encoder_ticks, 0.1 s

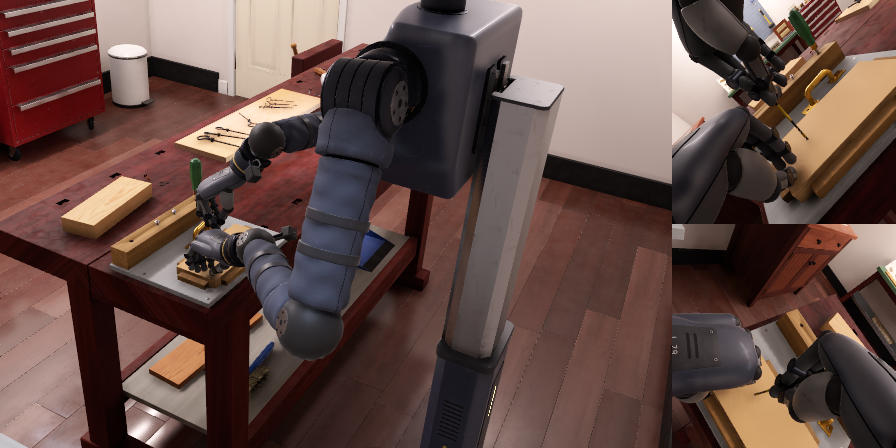R joints 42 17 -76 102 17 -73 52, 451 55 108, -1 -1 -100, 88 47 -2, 0, tips 12 47 121, 20 43 123, 4 49 125, -12 47 122, -28 49 110. L joints -6 30 -41 108 -22 -33 48, 432 99 37, 36 -13 -92, -87 32 -38, 1, tips 14 -39 123, 21 -55 126, 4 -55 125, -12 -56 122, -28 -58 109. Torso joints 915. Base. Camera -295 1071 848, 36 -79 -50, -89 -46 7
2521,2241,1181,3214,2237,1222,2636,0,12,47,121,20,43,123,4,49,125,-12,47,122,-28,49,110,1977,2393,1587,3281,1797,1674,2598,1,14,-39,123,21,-55,126,4,-55,125,-12,-56,122,-28,-58,109,915,0,0,2048

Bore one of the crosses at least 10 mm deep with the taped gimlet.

2465,2135,1216,3167,2073,1020,2875,0,22,79,102,19,26,113,5,36,117,-12,47,122,-28,49,110,1976,2391,1587,3267,1795,1681,2600,17,16,-23,128,21,-55,125,4,-55,125,-12,-56,122,-28,-58,109,916,0,0,2048
